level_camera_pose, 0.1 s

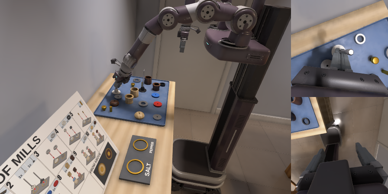R 287 367 1286, 0 100 -1, 16 0 99, 94. L -133 534 982, -36 87 34, 68 0 73, 4. Base. Camera 1431, 4 52 85, 100 -8 0
R572592571500600499516500599094 L467633495464587534568500573004 B500500500

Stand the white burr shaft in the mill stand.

L467634495464587534568500573000
